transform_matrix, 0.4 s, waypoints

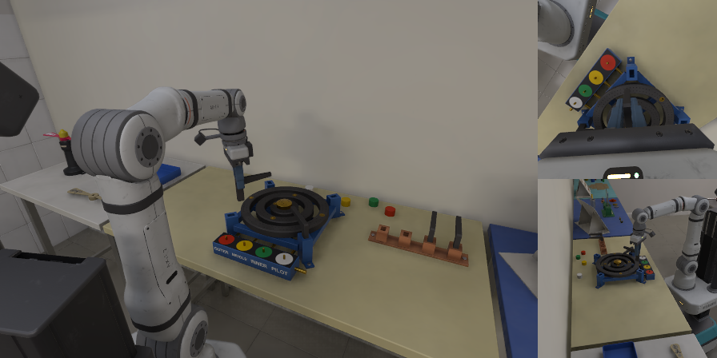R 422 -54 183, 1 -4 -100, 88 48 -1, 12. Base. Camera -313 -282 560, 88 17 -43, 17 -98 -4
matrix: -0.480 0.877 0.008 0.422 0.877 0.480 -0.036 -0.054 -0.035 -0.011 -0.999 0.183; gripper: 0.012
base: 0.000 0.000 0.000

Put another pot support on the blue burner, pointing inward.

matrix: -0.435 0.900 0.007 0.422 0.900 0.435 -0.033 -0.021 -0.033 -0.008 -0.999 0.145; gripper: 0.000
